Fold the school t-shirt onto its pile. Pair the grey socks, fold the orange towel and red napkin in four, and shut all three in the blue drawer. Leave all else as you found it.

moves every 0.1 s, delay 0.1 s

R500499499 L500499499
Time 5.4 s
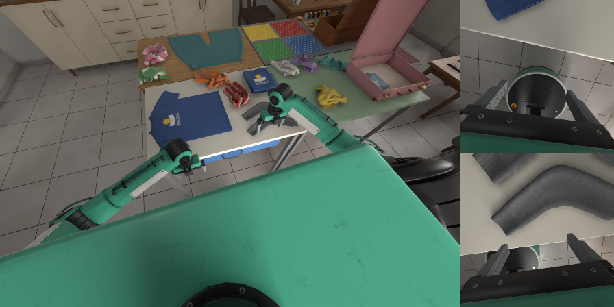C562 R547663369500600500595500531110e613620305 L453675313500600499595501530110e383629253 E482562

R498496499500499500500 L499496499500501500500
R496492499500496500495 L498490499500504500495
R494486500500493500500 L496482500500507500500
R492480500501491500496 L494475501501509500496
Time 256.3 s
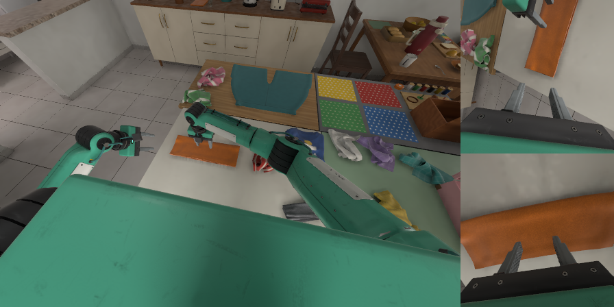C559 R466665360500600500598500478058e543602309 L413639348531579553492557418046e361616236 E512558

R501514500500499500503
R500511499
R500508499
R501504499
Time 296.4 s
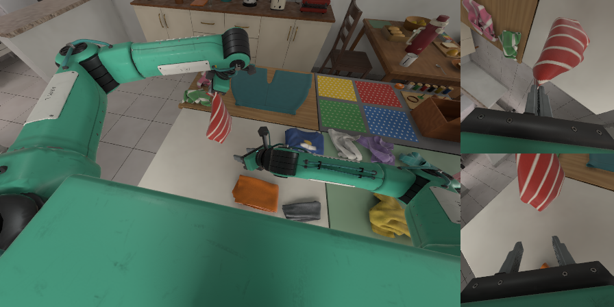C559 R508635331449566555579511560055e627600282 L477593379458581540498544410001e408553343 E512558

R487495509508492503500 L476482502504498505500e488479495
R487495509509492503504 L477482502504498505500e487479494
R487495509509493503500 L477482502504498504500e487479493
R487496509509493503500 L477482502504498504500e486480492
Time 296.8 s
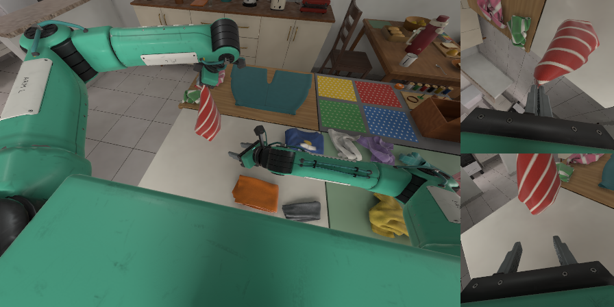C559 R502633336440557556571506570059e626601283 L467586380451576544498549413001e402543340 E512558

R489496508508494503500 L479484501504498504500e489483493
R491497506507495502500 L483488501504498503500e491487494
R493497505505496502500 L488491501503499503500
R495497503504497501500 L492493500
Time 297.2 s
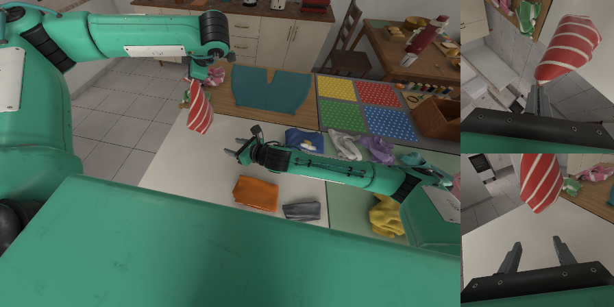C559 R498632339433549556565501576059e624602284 L459580381446571546497553415001e398537337 E512558

R498498501 L495496499
hold
R500499499
hold
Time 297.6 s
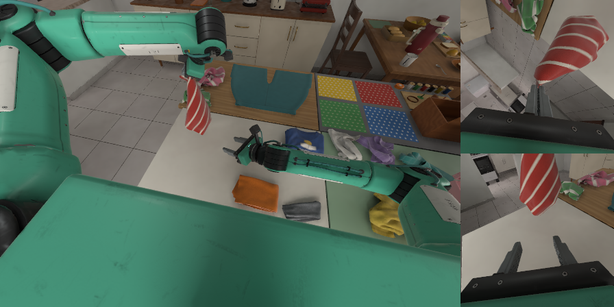C559 R497631340433547557564499577059e624602284 L457579382446570546497553415001e396537336 E512558

hold
hold
L501499498
L502499498
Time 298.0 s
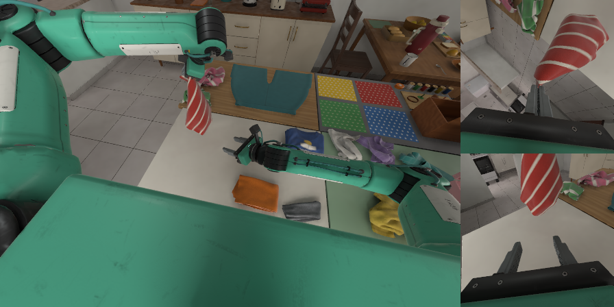C559 R497631340433547557564499577059e624602284 L458579381446570546497553415001e396537336 E512558

hold
hold
hold
hold
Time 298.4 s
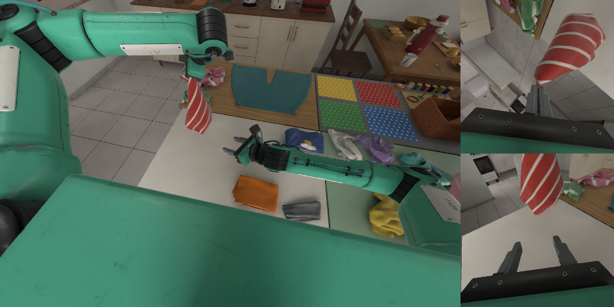C559 R497631340433547557564499577059e624602284 L458579381446570546497553415001e397537337 E512558

hold
hold
hold
hold
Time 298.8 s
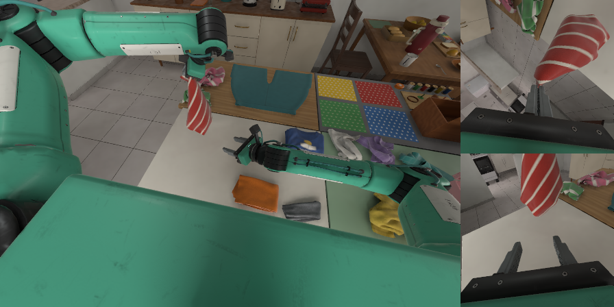C559 R497631340433547557564499577059e624602284 L458579381446570546497553415001e397537337 E512558

hold
hold
hold
hold
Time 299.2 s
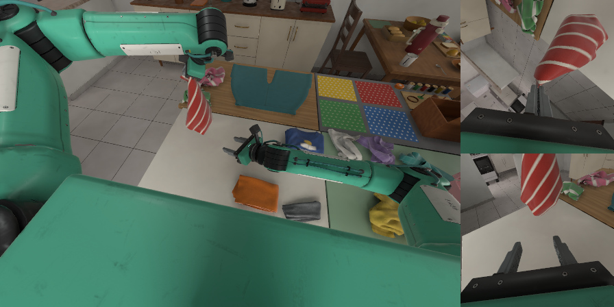C559 R497631340433547557564499577059e624602284 L458579381446570546497553415001e397537337 E512558

hold
hold
hold
hold
hold
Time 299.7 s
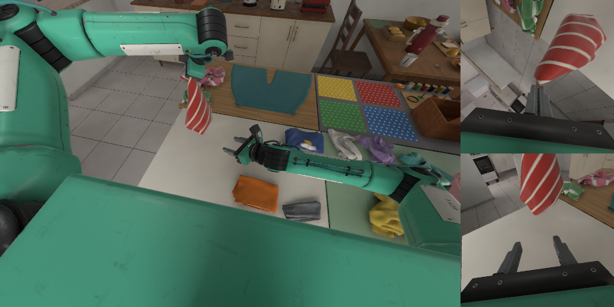C559 R497631340433547557564499577059e624602284 L458579381446570546497553415001e397537337 E512558

hold
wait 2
L500499499501501500500e500494499
L500499498501504500500e498490497
L500498498500506500500e496491496
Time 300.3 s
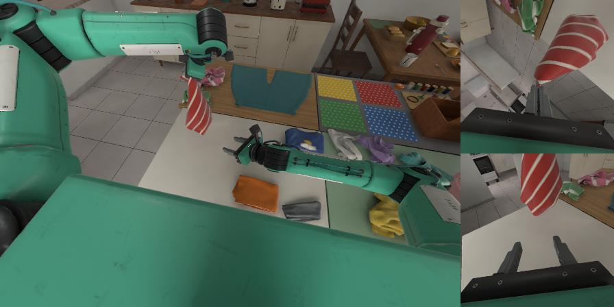C559 R497631340433547557564499577059e624602284 L458580381446570547496554416001e397536336 E512558

L500498498500508500500
L500498498501511500500e489494493
L499498498501512500500
L499498498500513500500
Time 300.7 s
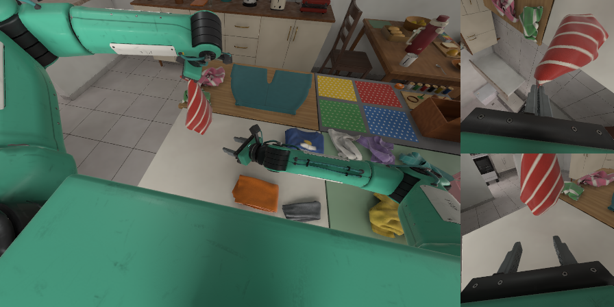C559 R497631340433547557564499577059e624602284 L458579381454569555483554418001e392532333 E512558

L500498497500513500500
L500498497500513500500
L500498498500513500500
L500499498500513500500
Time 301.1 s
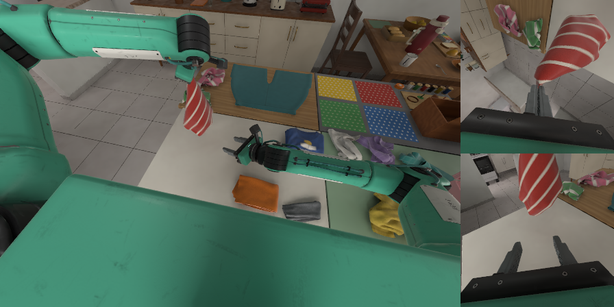C559 R497631340433547557564499577059e624602284 L458579381466570563467554422001e385533329 E512558

L500499498500513500500
L500499498499513501500e486509492
L500499498499512501500
L500499498500513500500
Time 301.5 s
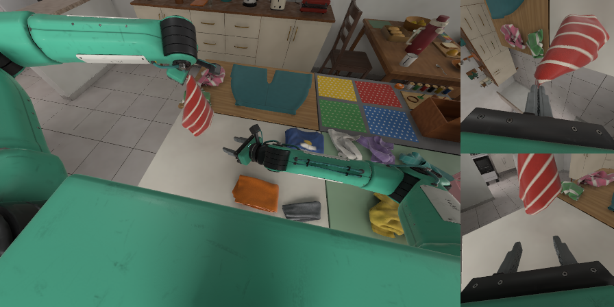C559 R497631340433547557564499577059e624602284 L458579380478570568452553430001e378536325 E512558

L500498498500513500500
L500499497500513500500
L501499497500513500500
L501499498500513500500
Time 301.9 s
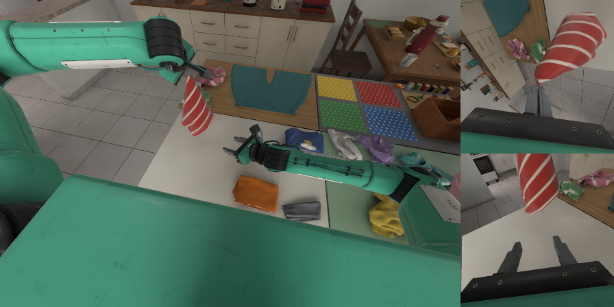C559 R497631340433547557564499577059e624602284 L457579380492570571439553440001e371538319 E512558

L501499498501513499500
L500499498501513499500
L500498498500513500500e488502487
L500499498500513500500
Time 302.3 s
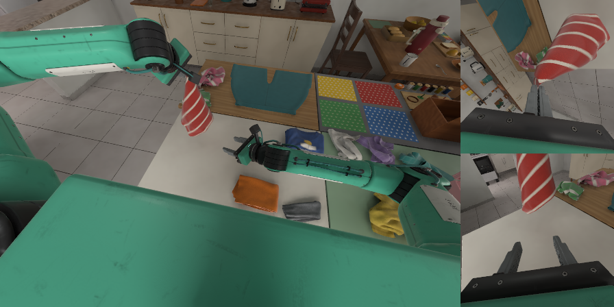C559 R497631340433547557564499577059e624602284 L457579380506570571429553454001e364540313 E512558

L501499498500513500500
L501499498500513500500
L500499498500513500500
L500499498500513500500
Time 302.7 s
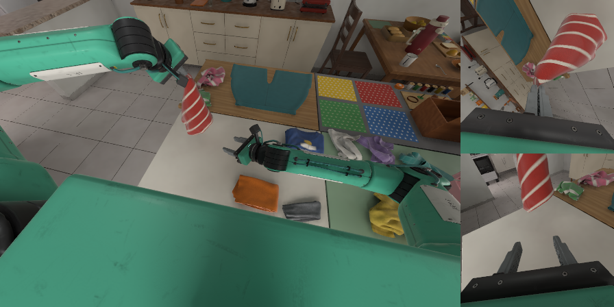C559 R497631340433547557564499577059e624602284 L458579379519570569422553467001e361542309 E512558

L501499497499513500500
L501499497499513500500
L501499498500513500500
L500498498501513500500
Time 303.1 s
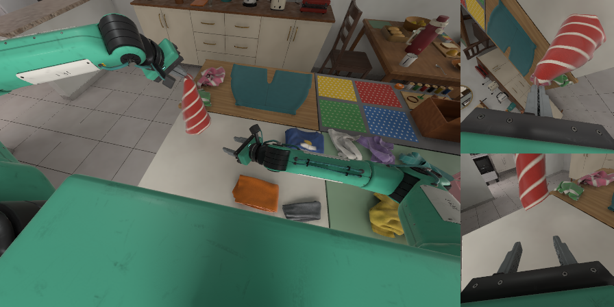C559 R497631340433548557564499577059e624602284 L457579379532571563417553483001e357544304 E512558

L500498497501513500500
L501499497500513500500
L501499498501513500500e497500495
L501499498501513500500
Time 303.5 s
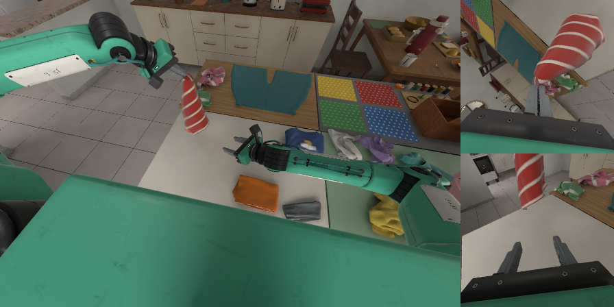C559 R497631340433548557564499577059e624602284 L457579379544570556415553500001e354546300 E512558

L501498497501513500500
L501499498500513500500
L501499498500513500500
L501499498500513500500
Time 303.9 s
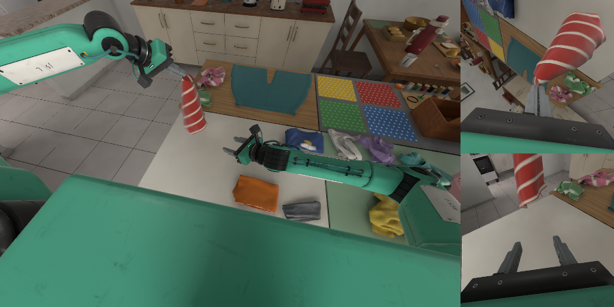C559 R497631340433548557564499577059e624602284 L457579378554570547417553517001e353547298 E512558

L501499497500513501500
L501499497500513501500
L501499498500513500500
L501499498499511500500
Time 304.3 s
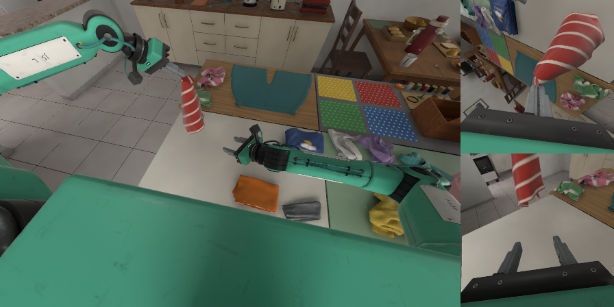C559 R497631340433548557564499577059e624602284 L457579378563570534422552535001e353548298 E512558

L500498498499509500500
L500499498500507500500
L501499498500505500500
hold
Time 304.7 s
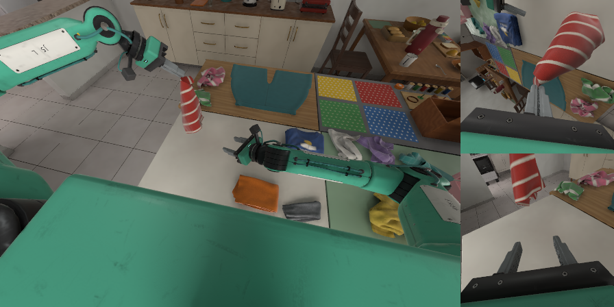C559 R497631340433548557564499577059e624602284 L457579377567570525428553544001e354548300 E512558

hold
hold
hold
hold
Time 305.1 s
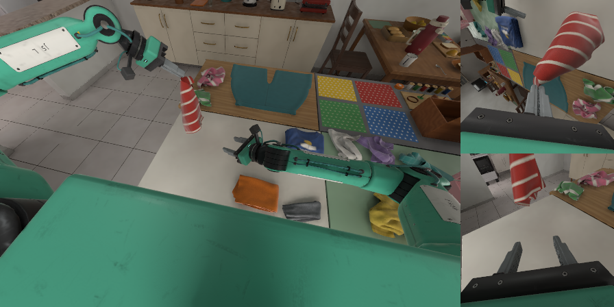C559 R497631340433548557564499577059e624602284 L457579378567570524428553545001e354548300 E512558

hold
hold
hold
hold
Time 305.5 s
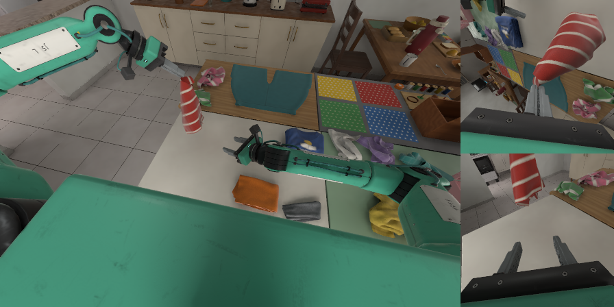C559 R497631340433548557564499577059e624602284 L457579378567570524428553545001e354548300 E512558

hold
hold
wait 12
R500499499500499501500 L500499497500502500500
R499499500501498502500 L500499497500504500500
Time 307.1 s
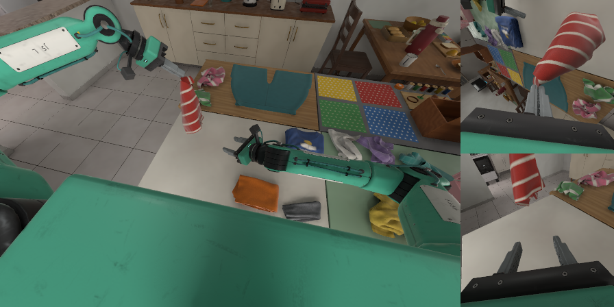C559 R497631340432547557564499577059e624602284 L457579377567570524428553545001e354548300 E512558

R498498501501496502500 L500499496500505500500
R498498501501494502497 L499499495500507500500
R497497502502493503500 L498499494500509500500
R496497503502492503500 L498499493500511500500e503497504
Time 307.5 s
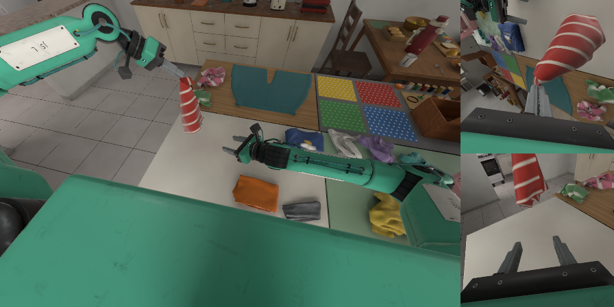C559 R496631341427544552558500581056e625599285 L456579376569570517433553552001e354549300 E512558

R495497503501492503500 L498498493500512500500e504498506
R495497503501492503500 L498498493500512500500e503500505
R494497502502491503500 L498500493500511500500
R493497502502491503496 L498499493500511500500
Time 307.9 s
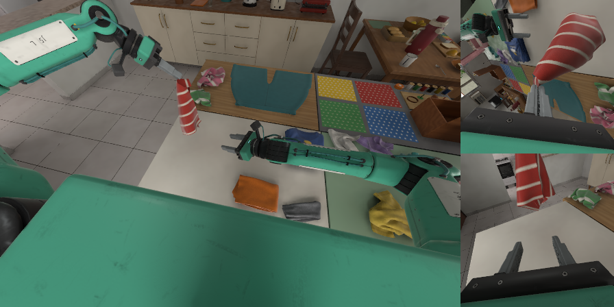C559 R494630343419540544548501588056e625592290 L455579374571570505443553563001e355548301 E512558

R493497503501491503500 L498498492500511500500
R494497503501491503500 L497499493500511500500
R493497504501491502500 L498499493500512500500
R493497504501491502496 L498499492501512500500
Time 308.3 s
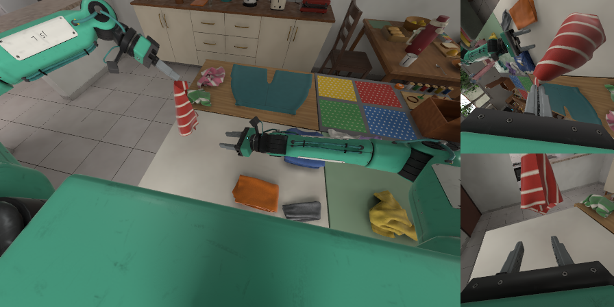C559 R491629344413535534537501593052e623585295 L454579371571570494453553570001e356549303 E512558

R494497504501491502500 L498499492501511501500
R493497503501491502500 L498499492500511501500
R492496504501491503500 L498499492500511500500
R492496504501491503497 L497499492500511500500
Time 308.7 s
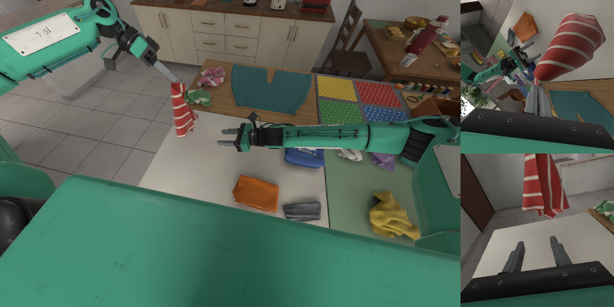C559 R487628347407532521522500598048e615570305 L452579368568571481467553579001e358549306 E512558

R491496504501491503500 L497498492500511500500
R491497504501490503500 L498498492500512500500
R491497504500490504500 L498499492500512500500
R490496505500491504497 L498499492500511500500
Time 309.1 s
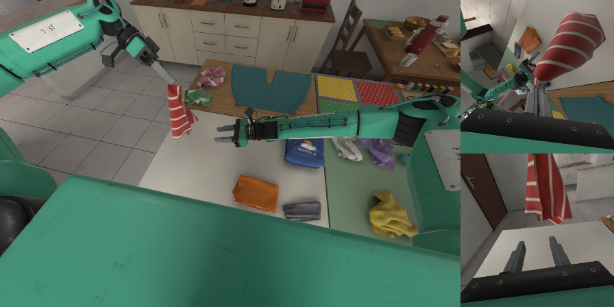C559 R483627349404527507507500600045e607564311 L451579365564570469482553583001e360549308 E512558

R489495505500491504500 L498499491500511500500
R490496505500491504500 L497499491500511501500
R491496504500492504500 L497499492500510501500
R493497503500493504500 L499499493500508500500
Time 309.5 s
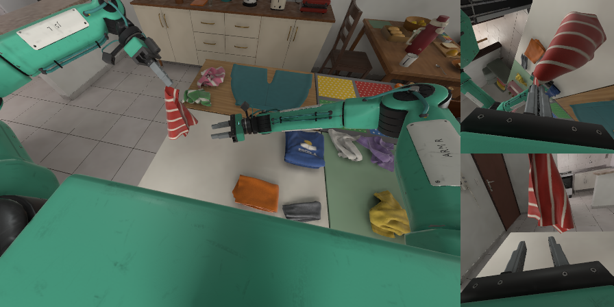C559 R479626352402521495495500600042e599563314 L450579362559571460494553585001e361549310 E512558

R495498502500495503500 L500499495500506500500e505498506
R496498501500497502497 L500499496500504500500e504495504
R498498500500498501497 L500498497500502500500e502498502
hold
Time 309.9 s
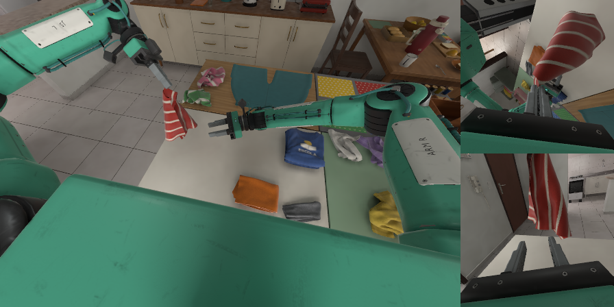C559 R476625353402517487487500599039e593564316 L449579360554570454503553585001e363548311 E512558

L501499498
hold
hold
hold
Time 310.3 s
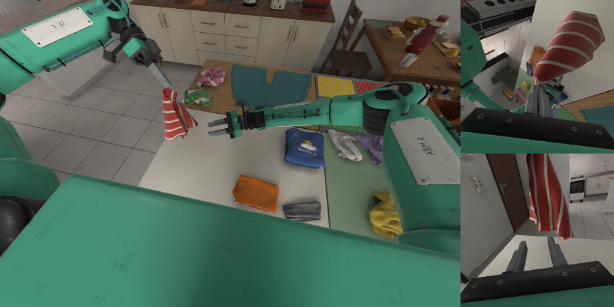C559 R476625354402517486486500599039e593564316 L449579360554570454503553585001e363548311 E512558

hold
hold
R502498498
hold
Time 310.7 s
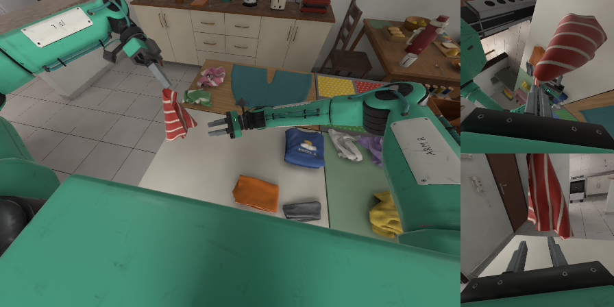C559 R475625354402517486486500599039e593564316 L449579360554570454503553585001e363548311 E512558

hold
hold
hold
hold
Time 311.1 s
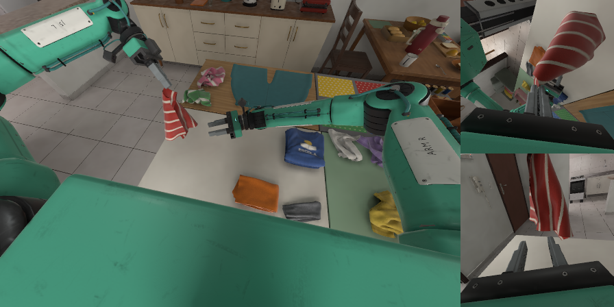C559 R476625353402517486486500599039e593563316 L449579360554570454503553585001e362548311 E512558

hold
hold
hold
hold
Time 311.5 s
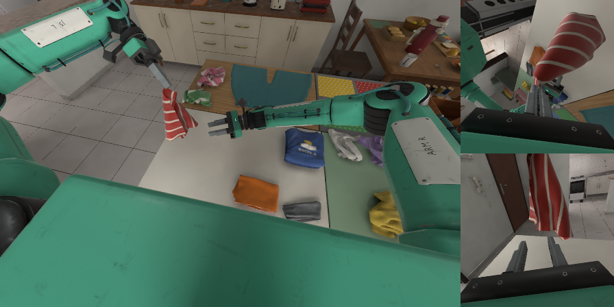C559 R476625354402517486486500599039e593563316 L449579360554570454503553585001e362548311 E512558

hold
hold
hold
hold
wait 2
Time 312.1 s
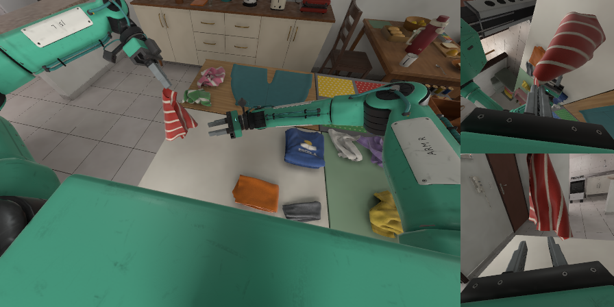C559 R476625354402517486486500599039e593563316 L449579360554570454503553585001e363548311 E512558

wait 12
R498499498
R496499498
R493498498
R491498497500501500500
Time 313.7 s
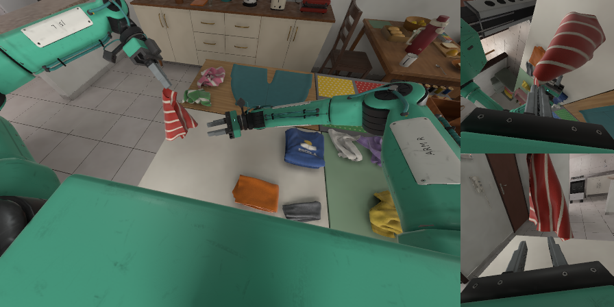C559 R474625353402517486486500599039e592564317 L449579360554570454503553585001e362548311 E512558

R489498497
R487497497501501500497
R486496497501501500497
R486497496
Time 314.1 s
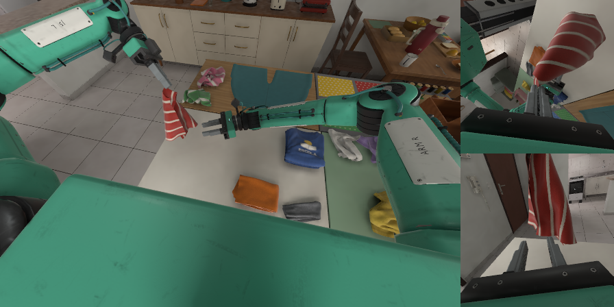C559 R468624352402517488488500599036e589565317 L449579360554570454503553585001e363548311 E512558

R486497496500501500500
R486497497
R486497497500501500500
R487497497
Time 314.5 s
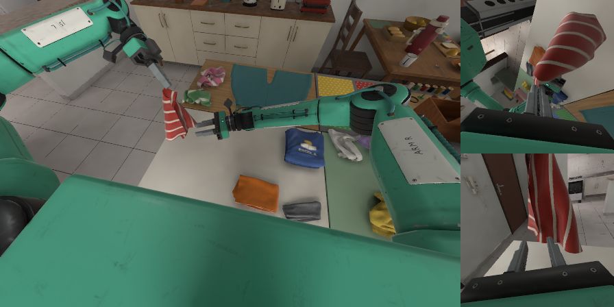C559 R462623352402517489488500599036e587565318 L449579360554570454503553585001e363548311 E512558

R489497497
R491497497
R493498497500501500500
R495499498
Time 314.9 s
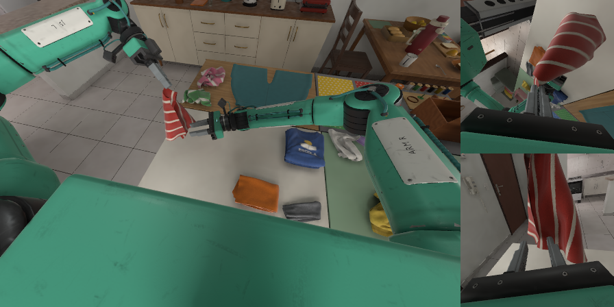C559 R457622351402517489489500599036e583566319 L449579360554570454503553585001e363548311 E512558

R498499498
hold
hold
hold
R499499499500500500497
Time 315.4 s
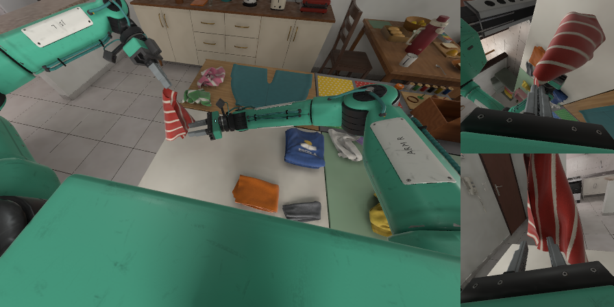C559 R456622351402517490490500599036e582567319 L449579360554570454503553585001e363548311 E512558

R497499498
R496499498
R495500498
R493500498
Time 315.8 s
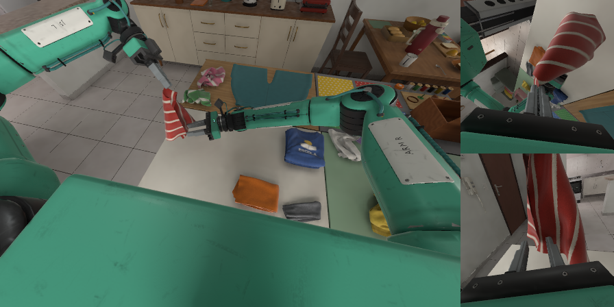C559 R454623351402517490490500599033e581567319 L449579360554570454503553585001e363548311 E512558

R491500497
R490500497501500499497
R491500498
R492500498500500500500
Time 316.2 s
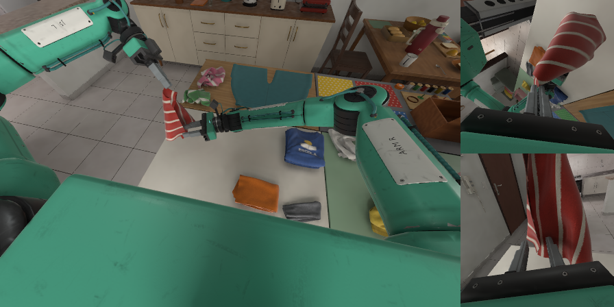C559 R450623350402518490490499599033e577568320 L449579360554570454503553585001e363548311 E512558

R494500498
R496500498
R497500498
hold
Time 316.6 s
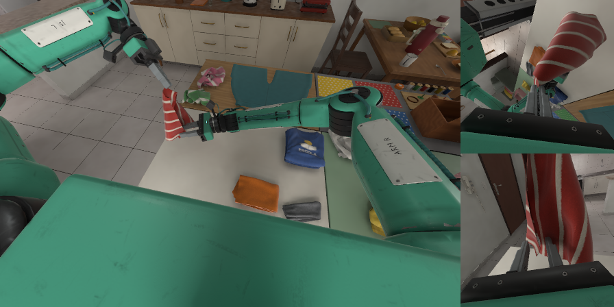C559 R447624350402518490490500599030e575569320 L449579360554570454503553585001e363548311 E512558

hold
hold
hold
hold
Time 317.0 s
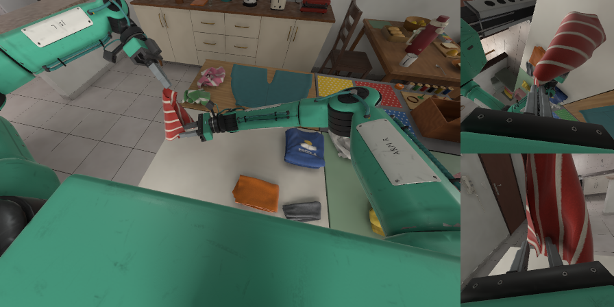C559 R447624350402518490490500599030e575569320 L449579360554570454503553585001e363548311 E512558

hold
hold
R501499499500500500470
hold
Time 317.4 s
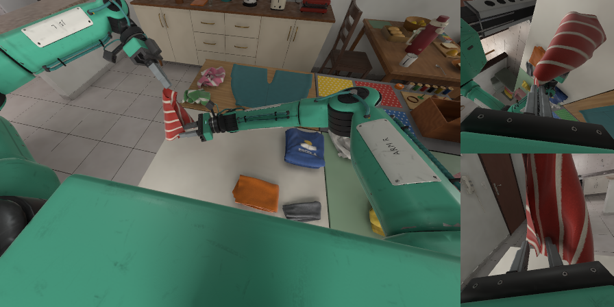C559 R447624350402518490490500599030e575569320 L449579360554570454503553585001e363548311 E512558

hold
hold
hold
hold
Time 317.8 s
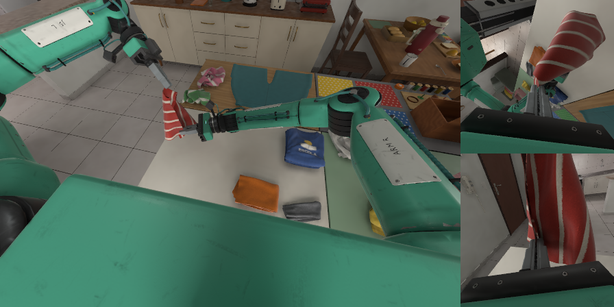C559 R447624350402518490490500599002e575569320 L449579360554570454503553585001e363548311 E512558

hold
hold
hold
hold
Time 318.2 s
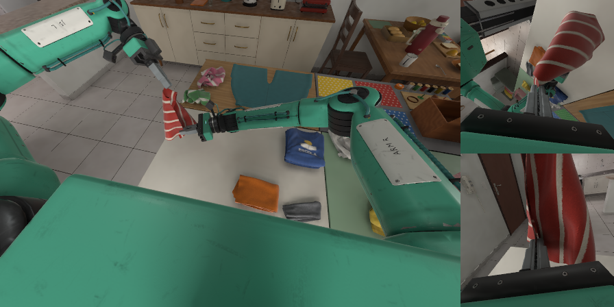C559 R447624350402518490490500599002e575569320 L449579360554570454503553585001e363548311 E512558

hold
hold
hold
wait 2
Re500508499
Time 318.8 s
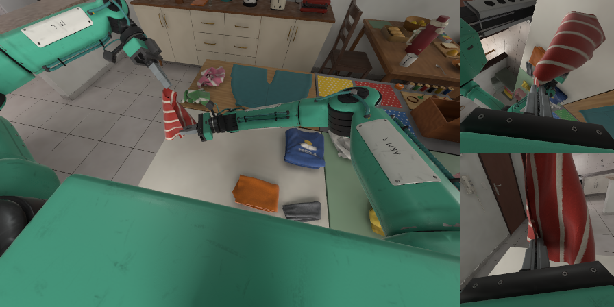C559 R447624350402518490490500599002e575569320 L449579360554570454503553585001e363548311 E512558

Re506518496
Re508525494
Re506526494
Re505525493
